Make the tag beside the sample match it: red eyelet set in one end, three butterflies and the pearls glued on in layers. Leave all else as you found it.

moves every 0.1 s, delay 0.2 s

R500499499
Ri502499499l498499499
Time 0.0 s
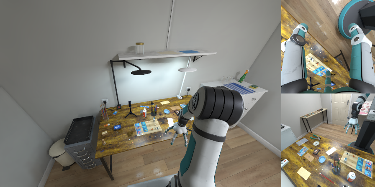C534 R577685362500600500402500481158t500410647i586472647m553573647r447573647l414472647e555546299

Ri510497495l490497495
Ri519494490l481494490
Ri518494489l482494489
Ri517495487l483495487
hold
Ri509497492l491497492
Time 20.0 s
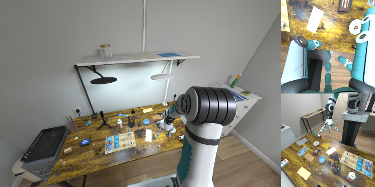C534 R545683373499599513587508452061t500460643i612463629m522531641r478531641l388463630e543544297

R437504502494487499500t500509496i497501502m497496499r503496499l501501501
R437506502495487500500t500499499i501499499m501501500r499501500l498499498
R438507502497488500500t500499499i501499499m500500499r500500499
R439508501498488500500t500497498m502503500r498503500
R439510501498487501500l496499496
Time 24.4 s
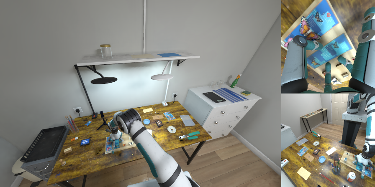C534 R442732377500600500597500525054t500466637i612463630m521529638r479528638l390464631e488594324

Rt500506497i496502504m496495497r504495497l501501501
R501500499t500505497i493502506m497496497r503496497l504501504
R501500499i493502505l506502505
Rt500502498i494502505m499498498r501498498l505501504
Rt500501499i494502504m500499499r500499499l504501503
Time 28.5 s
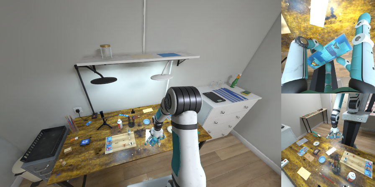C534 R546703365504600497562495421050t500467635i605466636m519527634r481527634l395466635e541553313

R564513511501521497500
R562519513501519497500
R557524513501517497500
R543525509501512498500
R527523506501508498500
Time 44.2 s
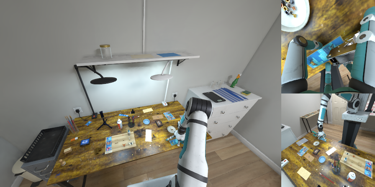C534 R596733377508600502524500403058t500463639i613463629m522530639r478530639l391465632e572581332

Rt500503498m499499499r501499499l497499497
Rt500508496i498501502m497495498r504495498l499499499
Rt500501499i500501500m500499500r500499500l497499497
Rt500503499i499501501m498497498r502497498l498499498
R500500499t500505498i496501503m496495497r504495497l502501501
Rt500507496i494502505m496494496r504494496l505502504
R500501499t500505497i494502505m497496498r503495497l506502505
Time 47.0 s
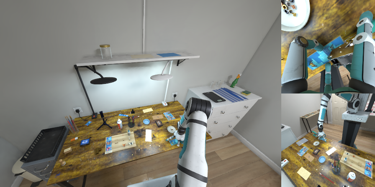C534 R595734377508600502524500403050t500467635i607465634m519527634r480527635l392465634e571581332

R482501496
R480499496
R478496495
R473484494500498500500
R466472492500495501500
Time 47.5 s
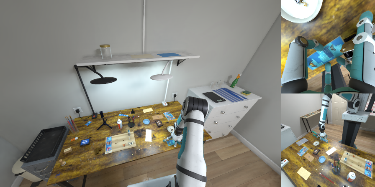C534 R585734375509600502524500403050t500467635i607465634m519527634r480527635l392465634e566579333

R456466490500492501500
R448467488499489501500
R443471488498487501500
R441476488498485501500
R439481489498484501500
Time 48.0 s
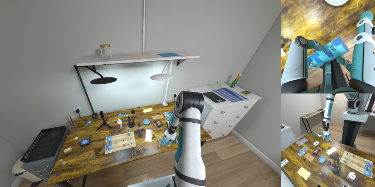C534 R564719371508600502537499407050t500467635i608465634m519527634r480527635l392465634e550564325

R437484490498483502500
R436487492498482502500
R436489495499481502500
R436491498499480502500
R436494501498480502500
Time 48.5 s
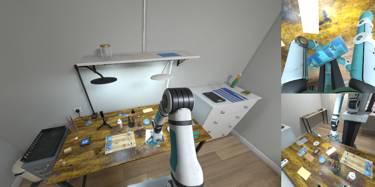C534 R530710366506600502564497423050t500467635i608465634m519527634r480527635l392465634e532557317

R435497504498481502500
R435499506499481502500
R435501508499481502500
R436504510499481502500
R437506513499482502500
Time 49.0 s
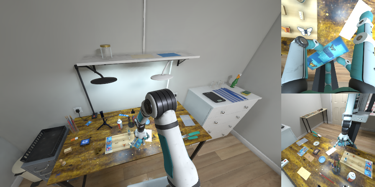C534 R496708367504600501587497451050t500467635i608465634m519527634r480527635l392465634e515561316

R438509514499483502500
R438512514499483502500
R440516514500484502500
R444523514500486502500
R450529513500487502500
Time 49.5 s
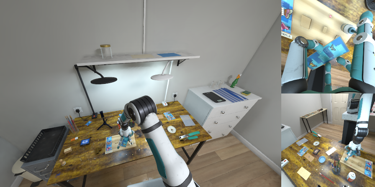C534 R458714375502600500599498484050t500467635i608465634m519527634r480527635l392465634e498576321

R464530509500491502500
R479525505501495502500
R492514503
R499504501
hold
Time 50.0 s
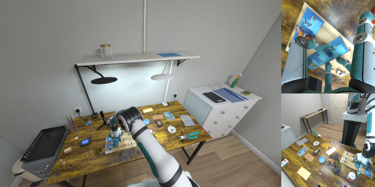C534 R441728379500600500600500499050t500467635i608465634m519527634r480527635l392465634e489593324

hold
hold
hold
R502499499
hold
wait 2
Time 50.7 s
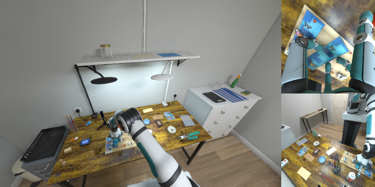C534 R442728379500600500600500499050t500467635i608465634m519527634r480527635l392465634e489593325

R501500500499500500500
R501503500
R502506500499500500500
R502507500499500501500
R501505500
R501504499
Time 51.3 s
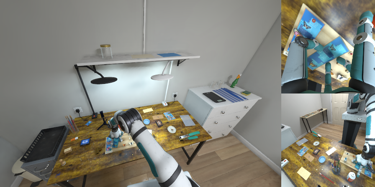C534 R442731380500600499600500499050t500467635i608465634m519527634r480527635l392465634e489595326

R501503499
hold
hold
R501499499
hold
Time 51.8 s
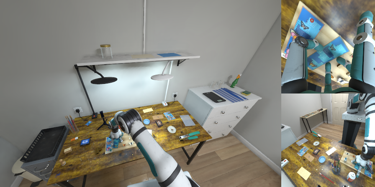C534 R442732380499600498600501499050t500467635i608465634m519527634r480527635l392465634e488596326

hold
Rt500501499i501500499m500499499r501499499l499500499
Rt500501500i502499498m500499500r500500499l498499498
Rt500499501i504499497m501501502r499501501l496499497
Rt500498502m502502503r498502502
Rm502503503r498502503
Rt500498501i503499497l497499497
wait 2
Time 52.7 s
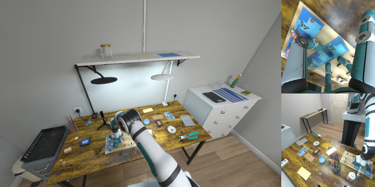C534 R442732380499600498600501499055t500465637i611464631m521529637r479529637l389464631e488596326

Rt500499500
Rt500500499
hold
Rt500499502m501501501r500501501
Rt500498504m502502503r499502503
R501497500t500498503m501501502r499501502
